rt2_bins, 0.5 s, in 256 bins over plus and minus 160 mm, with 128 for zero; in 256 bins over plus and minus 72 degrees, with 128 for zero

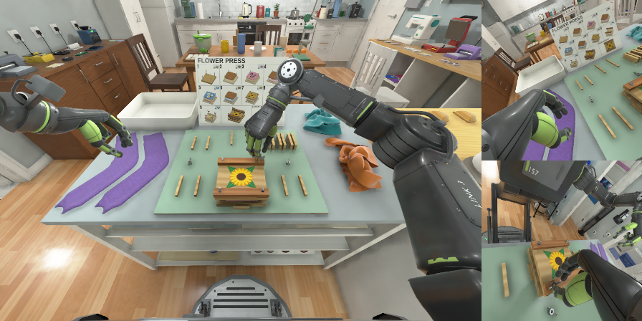R 473 -63 915, 0 1 -100, -67 74 1, 16, tips 16 31 124, 23 62 125, 7 62 125, -10 40 66, -21 39 59. L 417 311 981, 0 -27 -96, -100 -1 0, 24, tips 15 -28 124, 24 -67 125, 6 -67 125, -10 -40 67, -22 -39 60. Base. Head 0 46. Camera 103 1 1258, 70 0 -72, 0 -100 0

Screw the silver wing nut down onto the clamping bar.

0 129 129 110 129 128 157 214 128 128 128 128 128 128 128 128 128 128 128 128 128 128 128 128 129 128 128 128 128 192 128 128 128 128 128 128 128 128 128 128 128 128 128 128 128 128 128 128 128 128
